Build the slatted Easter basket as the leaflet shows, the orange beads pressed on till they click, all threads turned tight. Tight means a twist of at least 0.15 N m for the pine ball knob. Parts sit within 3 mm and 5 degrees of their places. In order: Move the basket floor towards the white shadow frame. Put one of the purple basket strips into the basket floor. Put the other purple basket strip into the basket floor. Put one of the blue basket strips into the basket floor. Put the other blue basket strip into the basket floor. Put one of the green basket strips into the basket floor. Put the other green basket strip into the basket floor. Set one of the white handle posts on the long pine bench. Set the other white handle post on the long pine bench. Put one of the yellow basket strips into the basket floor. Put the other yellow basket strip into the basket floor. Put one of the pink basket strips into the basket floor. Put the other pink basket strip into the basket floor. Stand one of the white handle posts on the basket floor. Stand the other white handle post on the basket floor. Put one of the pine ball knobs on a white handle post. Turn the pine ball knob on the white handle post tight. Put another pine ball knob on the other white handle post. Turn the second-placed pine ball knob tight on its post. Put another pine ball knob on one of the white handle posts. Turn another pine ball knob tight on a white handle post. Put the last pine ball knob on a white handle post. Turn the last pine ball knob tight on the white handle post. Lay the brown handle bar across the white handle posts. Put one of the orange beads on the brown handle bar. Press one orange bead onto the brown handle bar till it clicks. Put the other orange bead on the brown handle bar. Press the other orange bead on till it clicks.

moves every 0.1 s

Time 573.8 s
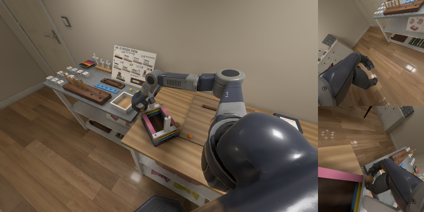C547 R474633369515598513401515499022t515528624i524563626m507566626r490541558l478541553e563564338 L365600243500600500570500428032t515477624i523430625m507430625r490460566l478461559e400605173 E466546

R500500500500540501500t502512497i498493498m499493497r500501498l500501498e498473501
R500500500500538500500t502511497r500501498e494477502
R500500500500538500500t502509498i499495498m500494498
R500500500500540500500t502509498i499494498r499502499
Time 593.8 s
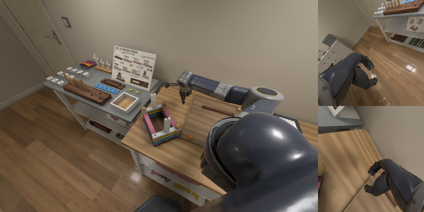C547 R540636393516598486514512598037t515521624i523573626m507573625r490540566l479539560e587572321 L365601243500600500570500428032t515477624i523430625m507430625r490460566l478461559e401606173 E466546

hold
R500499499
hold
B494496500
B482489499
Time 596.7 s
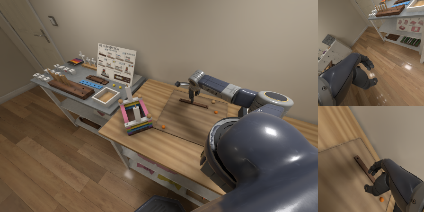C547 R559639398515598486514512598037t515521624i523573626m507573625r490540566l479539560e592573315 L365601243500600500570500428032t515477624i523430625m507430625r490460566l478461559e401606173 E466546

R553508516500500502500e506506491
R553508515e503505495
R553507515500501501500e499505500
R553507515500501501500e495507505
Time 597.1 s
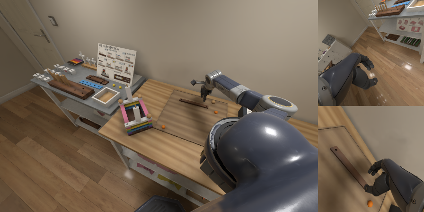C547 R582643406512598485515514598037t515521624i523573626m507573625r490540566l479539560e594575313 L365601243500600500570500428032t515477624i523430625m507430625r490460566l478461559e401606173 E466546

R550508515e492506508
R545508514
R534509510500500500500
R521510505
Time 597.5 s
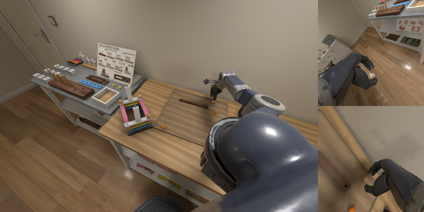C547 R601647412511598484515515598037t515521624i523573626m507573625r490540566l479539560e589578318 L365601243500600500570500428032t515477624i523430625m507430625r490460566l478461559e400606173 E466546

R510508502501500500500
R503505500
R500503499
R499500499
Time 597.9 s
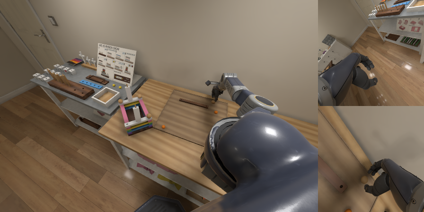C547 R604650413511598484515514598037t515521624i523573626m507573625r490540566l479539560e587580319 L365601243500600500570500428032t515477624i523430625m507430625r490460566l478461559e400606173 E466546

hold
hold
hold
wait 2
R500498498
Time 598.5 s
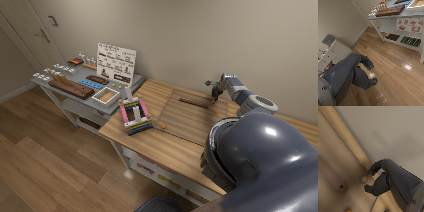C547 R604650413511598485515514598037t515521624i523573626m507573625r490540566l479539560e587580319 L365601243500600500570500428032t515477624i523430625m507430625r490460566l478461559e400606173 E466546

hold
hold
hold
R500503498
R500508498
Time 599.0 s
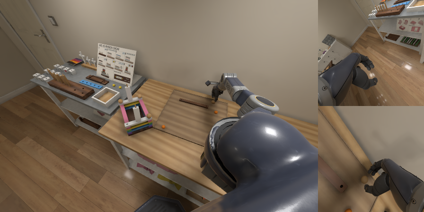C547 R604650412511598485515514598037t515521624i523573626m507573625r490540566l479539560e587580319 L365601243500600500570500428032t515477624i523430625m507430625r490460566l478461559e400606173 E466546

R500512498
R500512497
R500511497
R500508499
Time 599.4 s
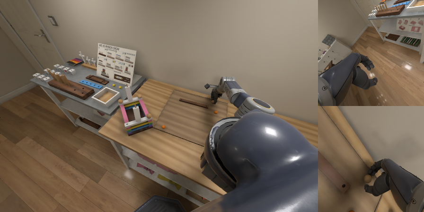C547 R604656412511598484515514598037t515521624i523573626m507573625r490540566l479539560e586583319 L365601243500600500570500428032t515477624i523430625m507430625r490460566l478461559e400606173 E466546

R499505499
R499504499
hold
hold
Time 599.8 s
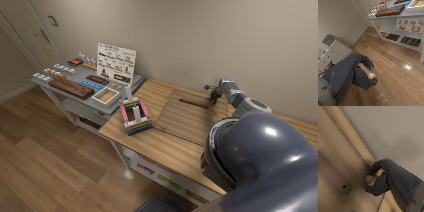C547 R604657412511598485515514598037t515521624i523572625m507573625r490540566l479539560e585584319 L365601243500600500570500428032t515477624i523430625m507430625r490460566l478461559e401606173 E466546

hold
Rt500505500i500495500m500496500
hold
Rt500505500m500496500
Rt500504500i500495500m500496500
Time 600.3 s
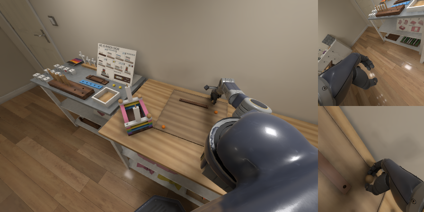C547 R604658412511598485515514598029t515525624i523568625m507570625r490540566l479539560e585584319 L365601243500600500570500428032t515477624i523430625m507430625r490460566l478461559e400606173 E466546

Rt500504500i500495500m500496500
Rt500504500i500495500m500496500
Rt500501500i500499500m499500500
Rt501508498i500497499m500498499r500500499l500500499
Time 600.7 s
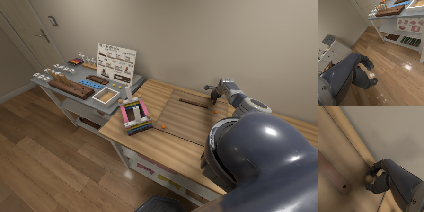C547 R604658412511598485515514598024t515527625i524565626m506567625r490540566l479539560e585584319 L365601243500600500570500428032t515477624i523430625m507430625r490460566l478461559e400606173 E466546

Rt501514496i499494498m500495498r500500497l500500497
Rt502518494i499492497m500493497
R500496499t502516495r500500497
R499490498500499500500t502516495i499490497m499492497r500500497l501501498
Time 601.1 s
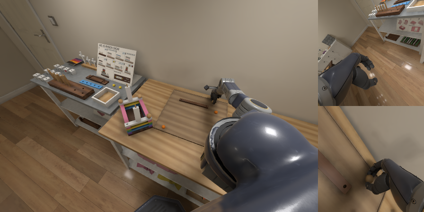C547 R604657412511598484515514598022t515529624i524565625m506566625r490540563l479540557e585584319 L365601243500600500570500428032t515477624i523430625m507430625r490460566l478461559e400606173 E466546

R495478497500496500500l501501498
R489465494500492500500m500492498r500500497l501501498e518483489
R483454491500488500500r500500497l500500498e521478485
R476449487500484500500e520479484
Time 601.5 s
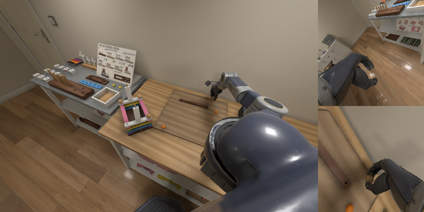C547 R599644410513598486504514599021t515529624i524564625m506566625r490540559l479541554e592578314 L365601243500600500570500428032t515477624i523430625m507430625r490460566l478461559e400606173 E466546

R473446487500481501500i498491498r500501498l500500498e517478484
R472445486499480501500
R472444486499480500500
R472444487500480500500t502517495r499501499l500501498
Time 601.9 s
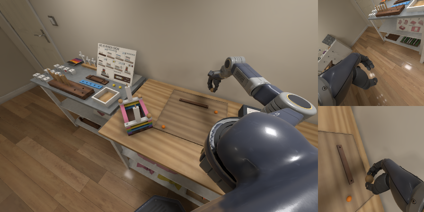C547 R589623405516598489479514597021t515529624i524564625m506566625r490541558l479541553e598568308 L365601243500600500570500428032t515477624i523430625m507430625r490460566l478461559e400606173 E466546

R472445487500479501500e503477499
R471447486499479501500e501477500
R467454484499476501500r500501499e498484502
R460465481499471501500e497490504
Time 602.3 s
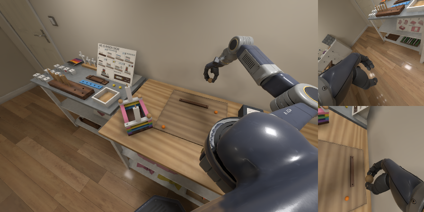C546 R575598399519598496445514582021t515529624i524564626m506566625r490542556l478542551e599560308 L365601243500600500570500428032t515477624i523430625m507430625r490460566l478461559e400606173 E466546

R454477478500467500500e497496504
R447488475500462500500e495504507
R444494473499459501500e491506513
R444497473499459501500e488505517
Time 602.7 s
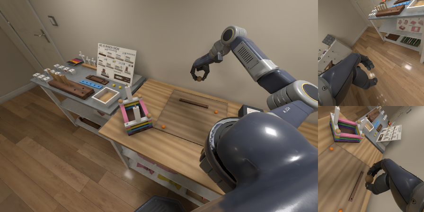C547 R553592389519598506410515541021t515529624i524564626m506566625r490542556l478542551e597560311 L365601243500600500570500428032t515477624i523430625m507430625r490460566l478461559e400606173 E466546

R444498473499459501500e484504521
R444498473499459501500e480504524
R444498473500459500500e477503525
R444500473500459500500e471501529
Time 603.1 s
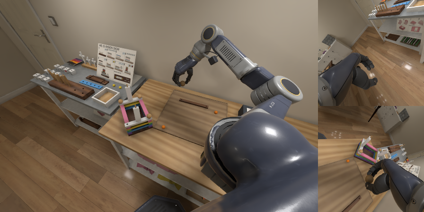C547 R528592378512598515403515480021t515529624i524564626m506566625r490542556l478542551e589561320 L365601243500600500570500428032t515477624i523430625m507430625r490460566l478461559e401606173 E466546

R445501474499459500500e466502529
R446501474499459500500e462500529
R459501480499469501500
R481500490500486501500
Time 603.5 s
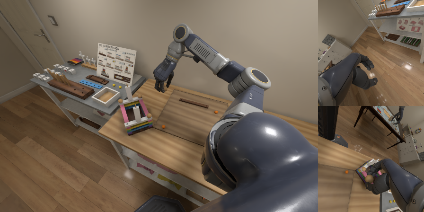C547 R506592367502598518429514431021t515529624i524564626m506566625r490542556l478542551e575561332 L365601243500600500570500428032t515477624i523430625m507430625r490460566l478461559e401605173 E466546

R497499497
R503500499500500500500
R502500499
hold
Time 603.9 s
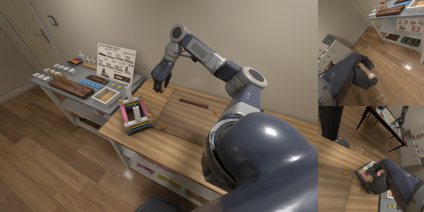C547 R504592367501598519432514428021t515529624i524564626m506566625r490542556l478542551e574561332 L365601243500600500570500428032t515477624i523430625m507430625r490460566l478461559e400605173 E466546

hold
hold
R501500500
hold
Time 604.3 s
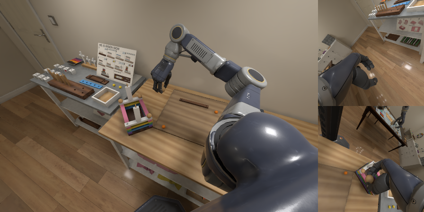C547 R504592367501598519431514429021t515529624i524564626m506566625r490542556l478542551e574561332 L365601243500600500570500428032t515477624i523430625m507430625r490460566l478461559e401605173 E466546

hold
hold
R477501488500483500500
R453502478500465500500e456495522
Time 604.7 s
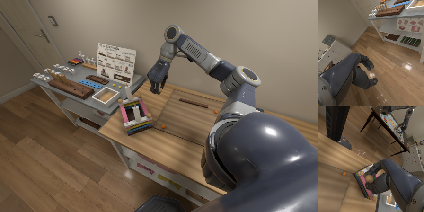C547 R497592364497598518445514418021t515529624i524564626m506565625r490542556l478542551e570561334 L365600243500600500570500428032t515477624i523430625m507430625r490460566l478461559e400605173 E466546

R443501474500459500500e446481521
R444500474500459500500e442472516
R445500473500459500500e436477511
R447500474500460500500e431481505
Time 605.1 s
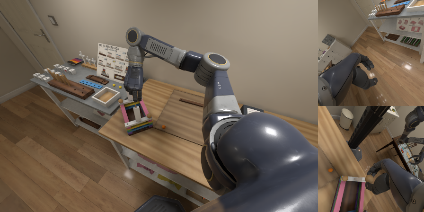C547 R475593354489598514497514401021t515529624i524564626m506565625r490542556l478542551e545553341 L365601243500600500570500428032t515477624i523430625m507430625r490460566l478461559e401606173 E466546

R451503477500463500500e433481498
R457509480500468501500e440490494
R471519486500478501500e459504495
R485530492501488501500e479514498
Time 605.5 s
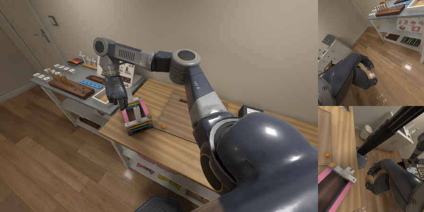C546 R456600345483598507544514411021t515529624i524564626m506565625r490542556l478542551e521549340 L365602243500600500570500428032t515477624i523430625m507430625r490460566l478461559e402606173 E466546

R495538497500494501500e491519500
R501542500e497520501
R502543500
R501541499
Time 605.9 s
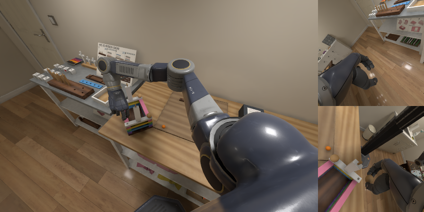C547 R455618345483598506547514413021t515529624i524564626m506565625r490542556l478542551e519557340 L365600243500600500570500428032t515477624i523430625m507430625r490460566l478461559e400605173 E466546

R501534499
R502527499
R502517500
R501509500e497502499
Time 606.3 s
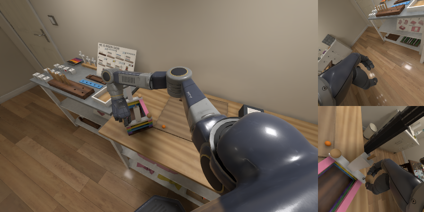C547 R455628345483598506547514413021t515529624i524564626m506565625r490542556l478542551e519564340 L365601243500600500570500428032t515477624i523430625m507430625r490460566l478461559e401605173 E466546

R501503500
hold
hold
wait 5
Rt503516496i498490497r500501500
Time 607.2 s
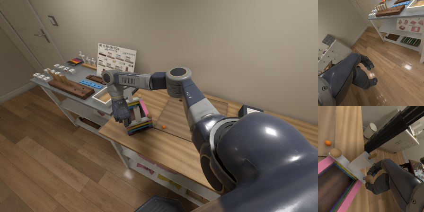C547 R455629345483598506547514413021t515529624i524564626m506565625r490542556l478542551e518564340 L365601243500600500570500428032t515477624i523430625m507430625r490460566l478461559e401606173 E466546

R503499499
hold
hold
hold
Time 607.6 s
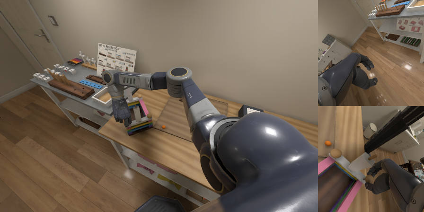C547 R455629345483598506547514413022t516528624i523564625m506565625r490543556l478542551e519564340 L365601243500600500570500428032t515477624i523430625m507430625r490460566l478461559e401606173 E466546

R503501501
R504502502
R505504501
R504505501t501517495
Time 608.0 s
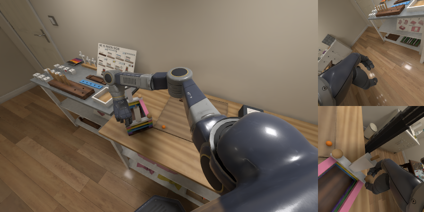C547 R456630345483598506547514413022t516528624i523564625m506565625r490543556l478542551e520565340 L365601243500600500570500428032t515477624i523430625m507430625r490460566l478461559e401606173 E466546

R503506500501500500500
R501505500
R501505499
R502503499
